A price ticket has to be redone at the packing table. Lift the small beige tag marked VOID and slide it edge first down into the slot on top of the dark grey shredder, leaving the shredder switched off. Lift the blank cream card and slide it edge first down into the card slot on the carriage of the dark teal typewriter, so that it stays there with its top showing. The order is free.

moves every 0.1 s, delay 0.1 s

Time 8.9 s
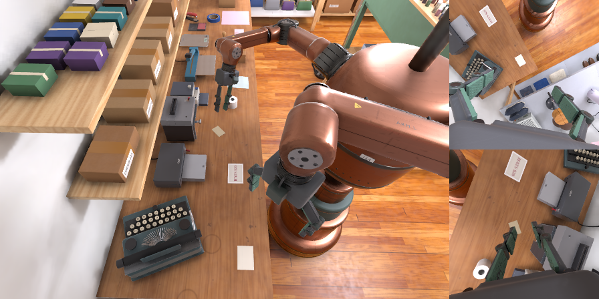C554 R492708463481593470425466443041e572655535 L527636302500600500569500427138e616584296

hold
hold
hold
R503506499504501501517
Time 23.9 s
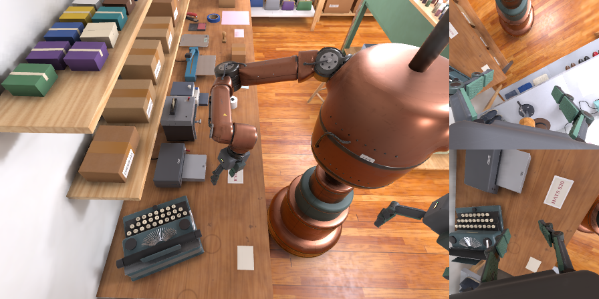C554 R496712363477597500584520551075e501657451 L600642282500600500569500427138e688586271

R520510436492512493500
R520510436492512494500
R520511437492512494500
R520513438492512494500
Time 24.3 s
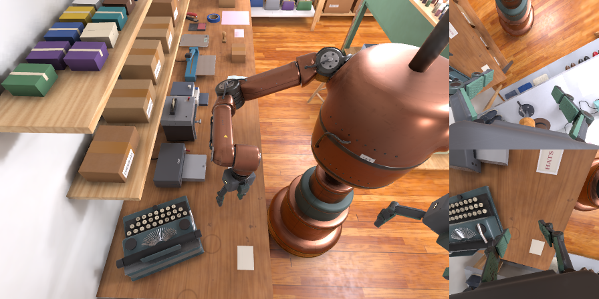C554 R503715341484599495592516537075e502664432 L600642282500600500569500427138e688586271

R519515440492512494500
R518518442492512494500
R517522445492512494500
R515526448491511494500
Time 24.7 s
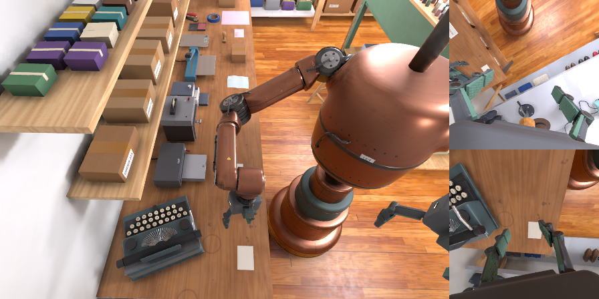C554 R509720321491599489597511522075e507669416 L600642282500600500569500427138e688586271

R514531452491511494500
R512535457492511494500
R511539462492511495500
R510541466493511495500
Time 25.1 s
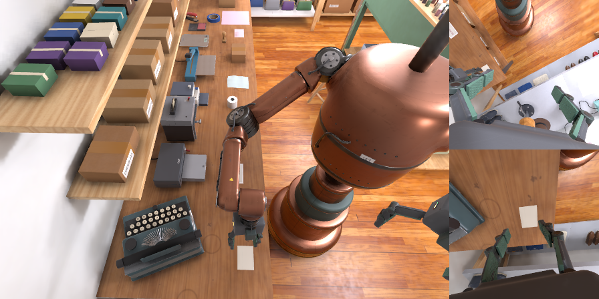C554 R514731305497598482600505509075e514675405 L600642282500600500569500427138e688586271

R508538472493509496500
R506531478494507497500
R503519487496504498500
hold
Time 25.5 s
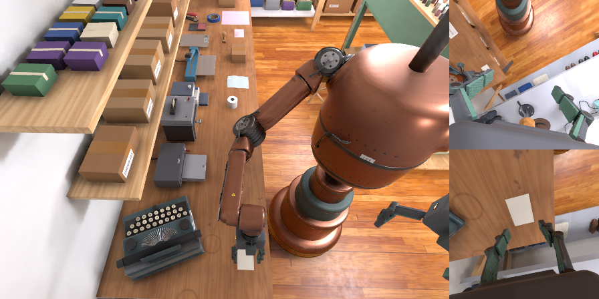C554 R517743295499597476600500498075e521681399 L600642282500600500569500427138e688586271

hold
hold
hold
hold
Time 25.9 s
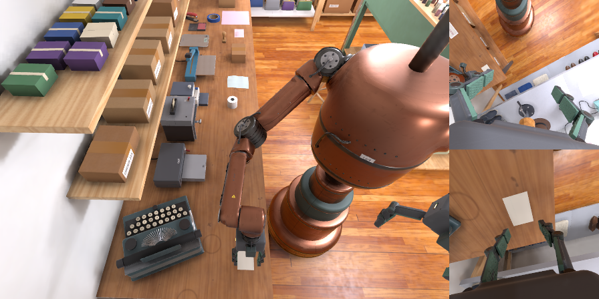C554 R517744295500597475600500497075e522682398 L600642282500600500569500427138e688586271

R499500501
R498500501
hold
hold
hold
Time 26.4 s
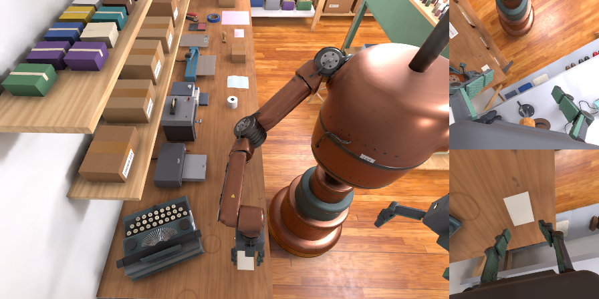C554 R517745295500597475600500497075e522682399 L600642282500600500569500427138e688586271

hold
R500505499
R500510497
R501518495
R501522494
R501523495
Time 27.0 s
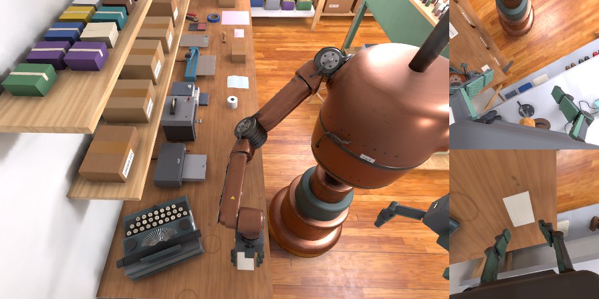C554 R517747294500597475600500497075e522683398 L600642282500600500569500427138e688586271

R500521496
R499516498
R500511499
R500506500
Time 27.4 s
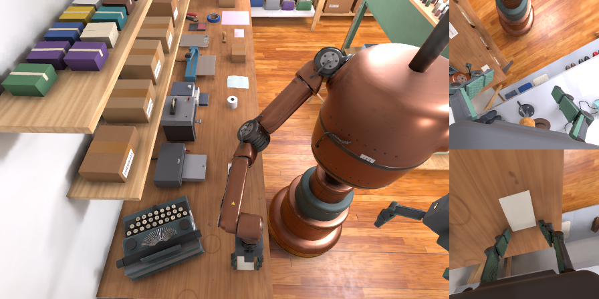C554 R517755292500597475600500497075e525685396 L600642282500600500569500427138e688586271

hold
hold
hold
R500501501500501500490
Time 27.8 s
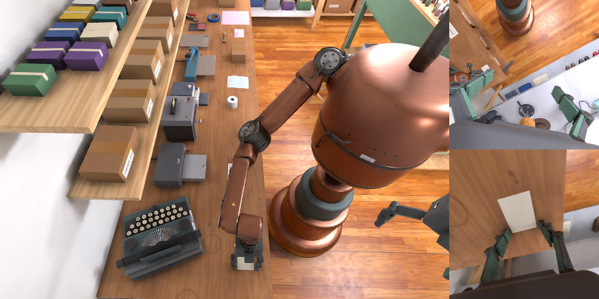C554 R517756292499597474600500497075e526685396 L600642282500600500569500427138e688586271

R500501501500501500490
R500501501500500500490
R500502501500500500489
hold
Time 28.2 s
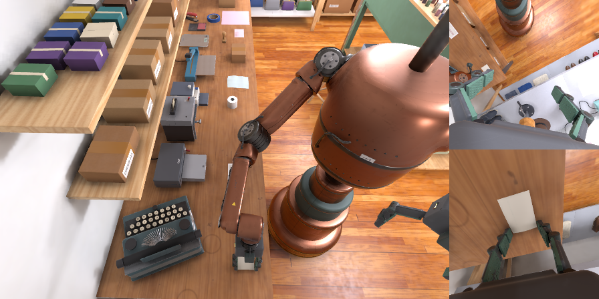C554 R517756292499597474600500497065e525685396 L600642282500600500569500427138e688586271

hold
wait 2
R499497502499500500500
R500491503498500500500
R500482505496500500500
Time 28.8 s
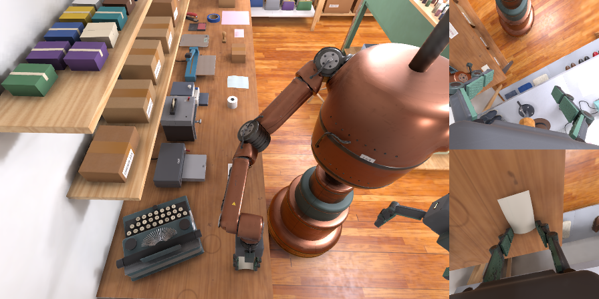C554 R517755293499597474600500497060e525685396 L600642282500600500569500427138e688586271

R501474506494500500500
R500471509491500500500e489507529
R501471511489500500500e493515535
R500471515486500500500e498523543
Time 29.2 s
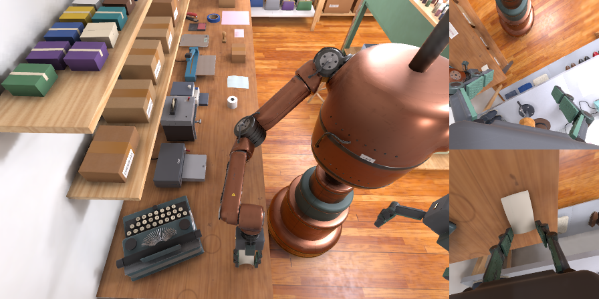C554 R517747295499594467600500497059e522686402 L600642282500600500569500427138e688586271

R500471517484500500500e500526547
R500470519482500501500e502525551
R501470518481500501500e506526549
R501473516484500500500e512527541
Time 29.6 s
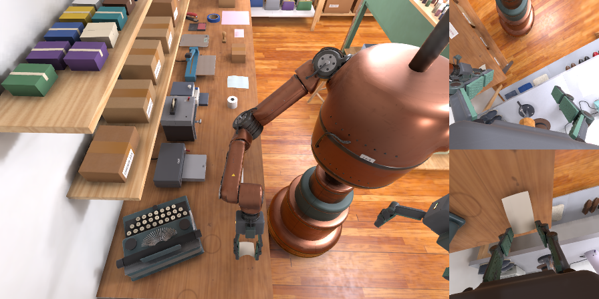C554 R517737300498586450600500496059e521694417 L600642282500600500569500427138e688586271

R501478513487500500500e517526529
R500486508492500500500e514519516
hold
hold
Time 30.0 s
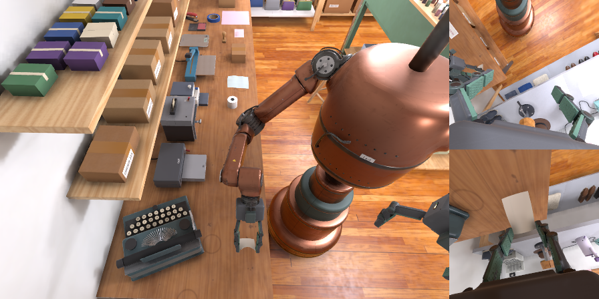C554 R517730304498578438600500496059e526702429 L600642282500600500569500427138e688586271

hold
R500500500
hold
R500499501499499500500
R496494502497498500500
R492487504494496499500
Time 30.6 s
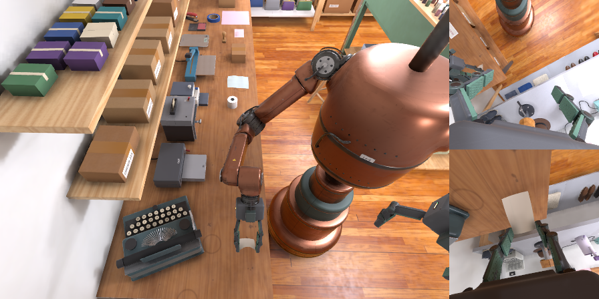C554 R517730304498578437600500497059e526703429 L600642282500600500569500427138e688586271

R487477508489494499500
R483471510486492499500
R480468512483491499500
R478467512483491498500
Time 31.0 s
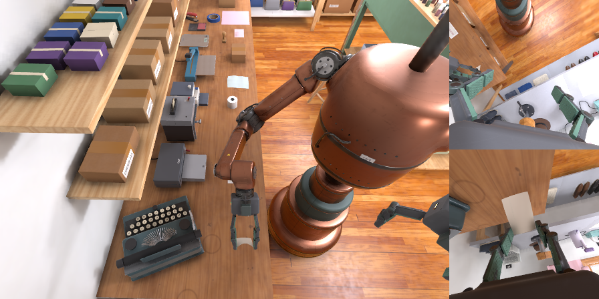C554 R514724306503571430600499503059e526703435 L600642282500600500569500427138e688586271

R475470513483491498500
R474471513483491498500
R471474514482491498500
R470476515482491498500
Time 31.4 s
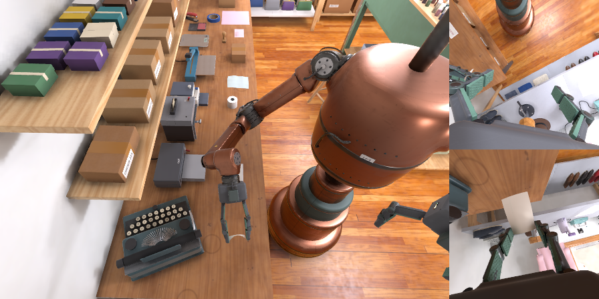C554 R506714310512556418599499514059e526704442 L600642282500600500569500427138e688586271

R468479516482491498500
R467480515483491499500
R465481515483491499500
R463481514483492498500
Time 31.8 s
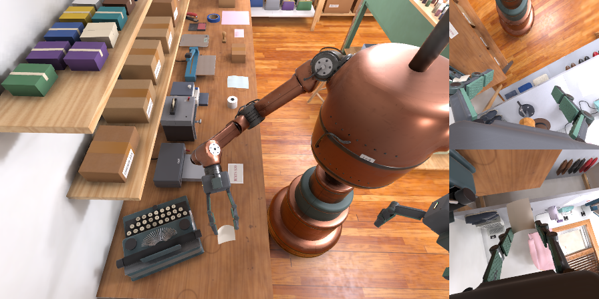C554 R495706316523538411597500525059e528706443 L600642282500600500569500427138e688586271

R458483512483492498500
R455486508483493497500
R452492503485495497500
R453496498488498497500
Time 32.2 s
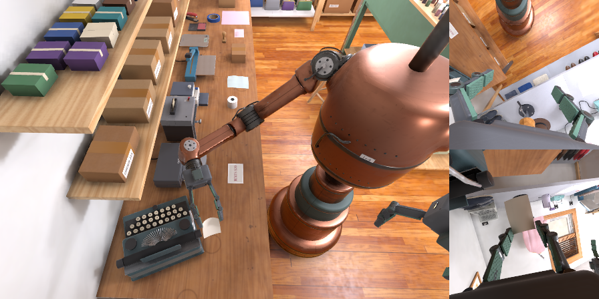C554 R482700320533520408594504534059e525703436 L600642282500600500569500427138e688586271

R459499495492500498500
R468500494494501498500
R481501496
hold
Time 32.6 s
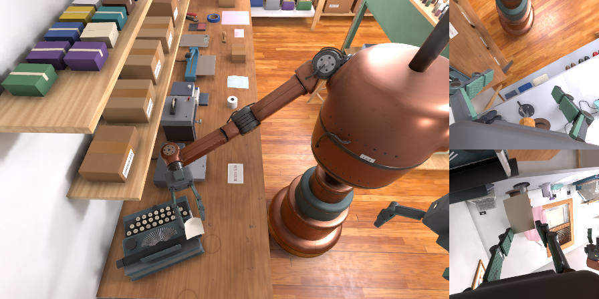C554 R467699319536506407593505536059e519693424 L600642282500600500569500427138e688586271

R498500499
hold
hold
hold
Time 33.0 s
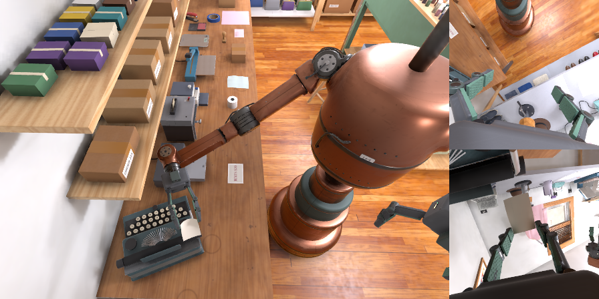C554 R465699319535505407593505536059e518691422 L600642282500600500569500427138e688586271

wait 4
R501499500
L501502500
Re500504498 L501504500e499506498
Re500507498 L501507500e499512496
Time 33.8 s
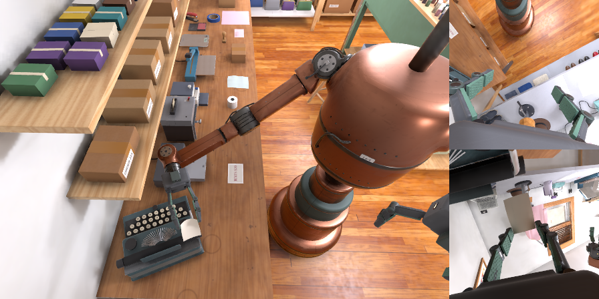C554 R465699319535505407593505535059e518692422 L600642282500600500569500427138e688586271

Re499510500 L500509500e498517495
R500499500e498512502 L500511500e498520495
Re497514503 L500512500e498521495
Re497516503 L500515501e498523495
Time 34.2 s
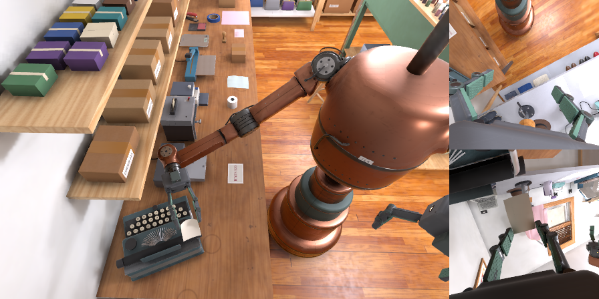C554 R465699319535506407593505535059e518694422 L600646282500600500569500427138e688591269

Re496518503 L500517500e498524495
Re497514503 L500520500e498523495
Re496517503 L500521500e498525495
R500499500e494522503 L500523501e498529496
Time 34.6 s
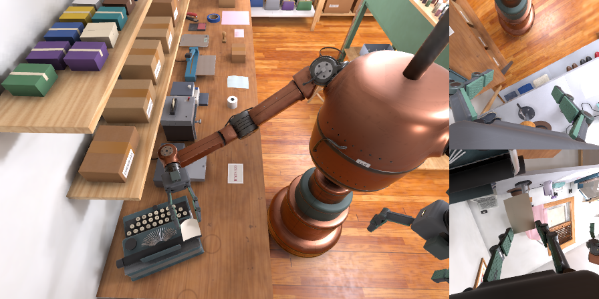C554 R465699319535506406593505535059e518699423 L600651282500600500569500427138e687599267

Re494524504 L500524500e497532495
R500498500e494523503 L500525500e497532494
Re494522503 L501525500e497531495
Re494522502 L501524500e498530495
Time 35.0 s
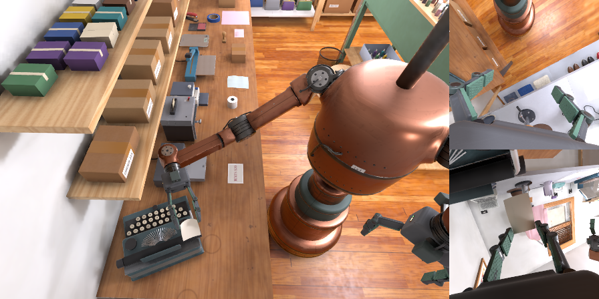C554 R465699319535506407593505535059e516707424 L600660282500600500569500427138e686609266

Re493522502 L500524500e497530495
Re493522501 L500525500e497531495
Re492522501 L500525500e497531495
Re492522501 L500525500e497531495
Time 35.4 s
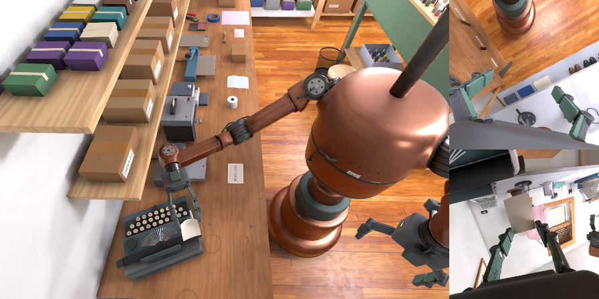C554 R465699319535506407593505535059e514714425 L600668282500600500569500427138e686619264

Re491522501 L501526500e497531494
Re491521501 L500526500e497532494
Re491521500 L500526500e497531494
Re491521499 L500525500e496531494
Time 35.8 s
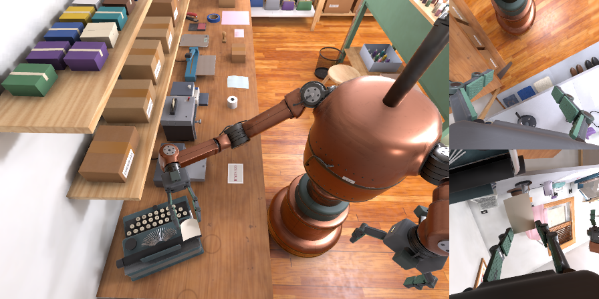C554 R465699319535506406593505535059e511721426 L600677281500600500569500427138e685630262

Re490521499 L501526500e496531494
Re490520499 L500526501e496532493
Re490519499 L500525500e496531494
Re490519499 L500524500e496530494
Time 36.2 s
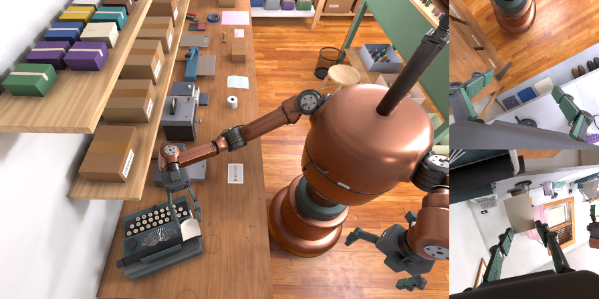C554 R465699319535506406593505535059e508729426 L600686282500600500569500427138e684640260

Re489519499 L501523500e496530494
Re489520498 L501522501e496530494
R500500500e489520498 L500521500e495530494
Re490517498 L500519500e495527494
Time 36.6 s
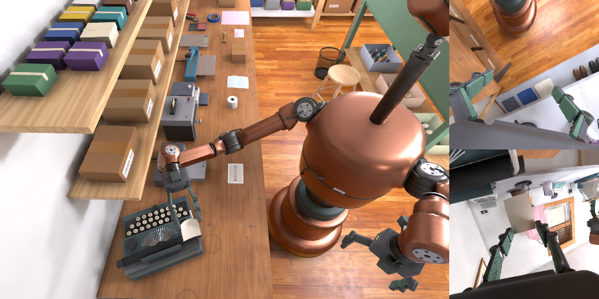C554 R465699319535506406593505535059e505735426 L600694282500600500569500427138e683650258

Re491514498 L501517500e495524494
R501500500e493511498 L501514501e496520495
Re494509498 L501512501e497517496
Re495508499 L500510500e497514496
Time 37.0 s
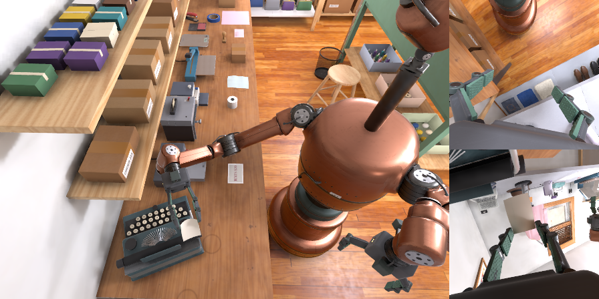C554 R465699319535506406593505535059e501740425 L600699282500600500569500427138e682659256

L500508500e497511497
R500501501 L501506501e497510497
L501503501
hold
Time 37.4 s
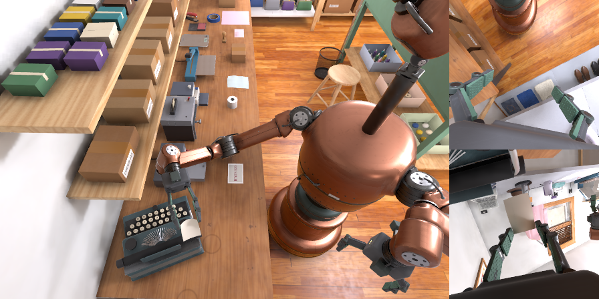C554 R465699319535505406593505535059e500742425 L600702282500600500569500427138e681663255

hold
hold
R494501499
R486501497
R476502495
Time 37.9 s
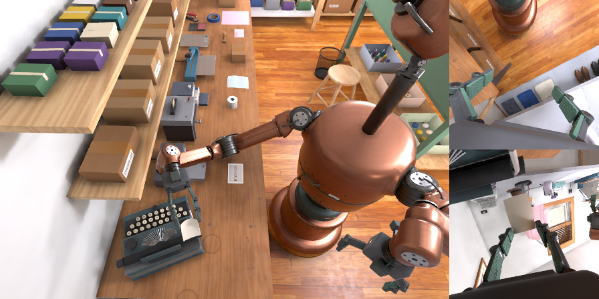C554 R465699319535505406593505535059e500743425 L600702282500600500569500427138e680664254

R469503494
R466504494500501499500
R464504493
R466506493501501499500
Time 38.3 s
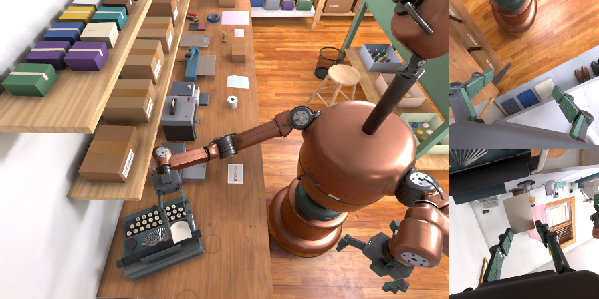C554 R455700317535505407593505536059e497736420 L600702282500600500569500427138e680664254

R468507491
R471509491502501499500
R473510491
R477510492502501500500
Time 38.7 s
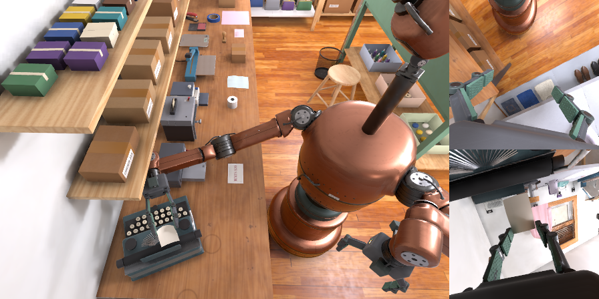C554 R444703314536505407593503536059e495727413 L600702282500600500569500427138e680664254

R482508493502501500500
hold
R495502498
hold
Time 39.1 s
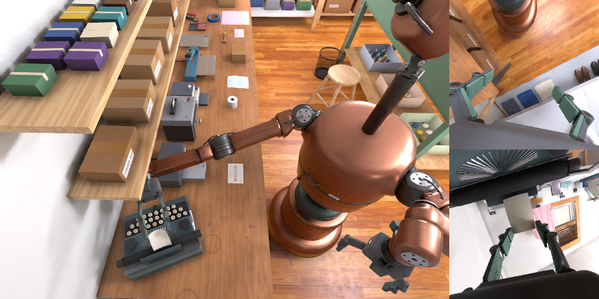C554 R438706312535506407594502535059e493717407 L600702282500600500569500427138e680664254

hold
hold
R502499497
R504499493501500501500
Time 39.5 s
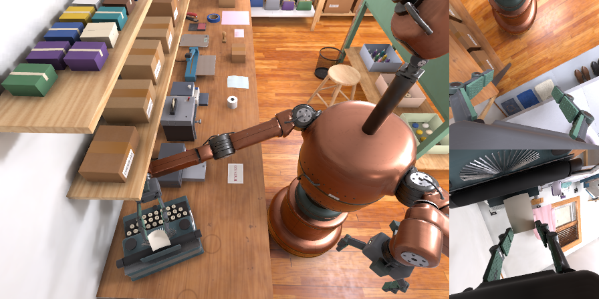C554 R437706311535507406594502535059e493717407 L600702282500600500569500427138e680664254

R506498488502500502500
R508498485502500503500
R510499487501500506500
R512502491499500510500
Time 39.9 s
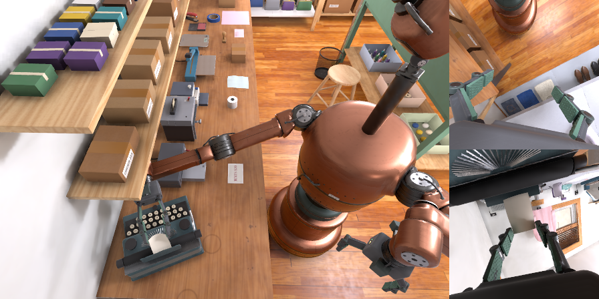C554 R439705308534509407594504535059e494717405 L600702282500600500569500427138e680664254

R513505497497501514500
R512507501497501515500
R510509503498501513500
R506511502501500508500
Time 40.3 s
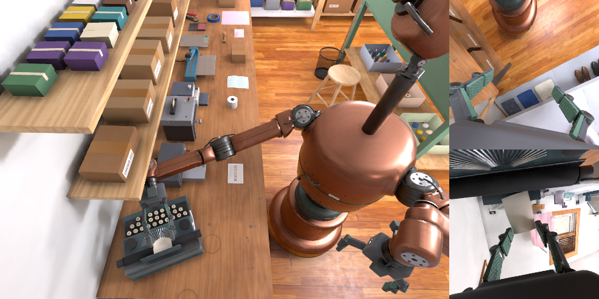C554 R443707306532512406592518534059e495723409 L600702282500600500569500427138e680664254

R501512499504500501500
R497512496507500495500
R493511494509501491500
R491510494509501488500
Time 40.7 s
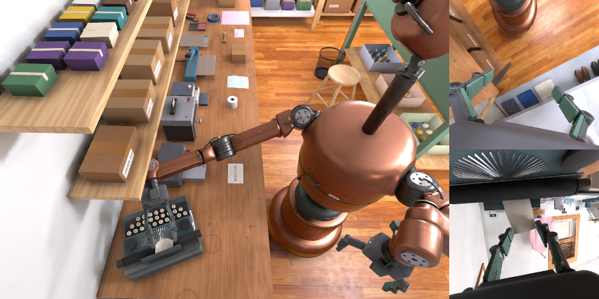C554 R444711306531517407592518534059e495725410 L600702282500600500569500427138e680664254

R491509494508501489500
R493507496507500491500
R496504497
hold
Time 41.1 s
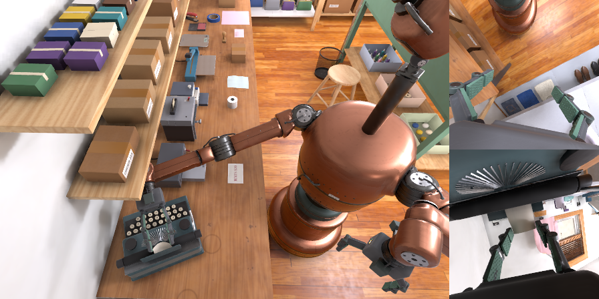C554 R441714304533521408594504535059e494718405 L600702282500600500569500427138e680664254

R500501500501500499500
hold
hold
hold
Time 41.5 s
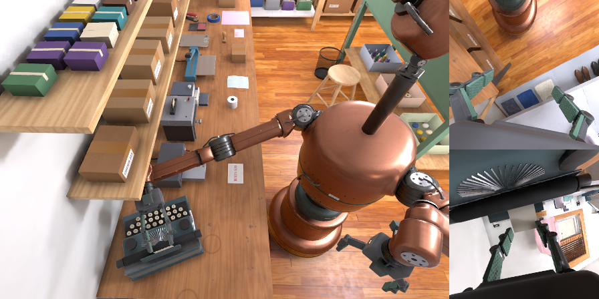C554 R440714304534522409594502535059e494716404 L600702282500600500569500427138e680664254

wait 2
R498498506500501500526
R496497513
R493495523
R494494530
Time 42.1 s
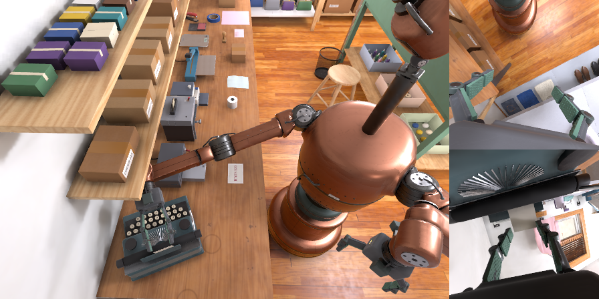C554 R440714305533522408594502534065e494716405 L600702282500600500569500427138e680664254

R500494538e497517529
R510494543
R518495548
R524495548500499500500
